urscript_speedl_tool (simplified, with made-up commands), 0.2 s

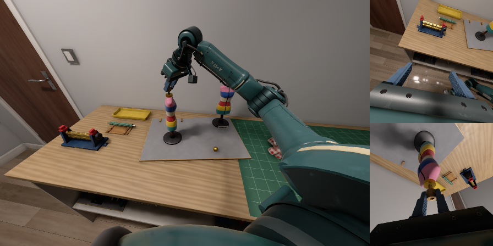R -69 205 519, -41 84 34, -63 1 -78, 22. L -587 212 71, 7 78 62, 99 -1 -11, 92. Base. Head -28 38. Camera 525, 0 61 79, 100 0 0

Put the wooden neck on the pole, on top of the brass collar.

right: speedl(in_tool([0.025, 0.000, 0.040, 0.00, 0.00, 0.00]), a=5)
right: rq_move(218)
left: speedl(in_tool([0.000, 0.000, 0.000, 0.00, 0.00, 0.00]), a=5)
left: rq_move(41)
set_base([0.000, 0.000, 0.00])
set_head([0.00, 0.00])
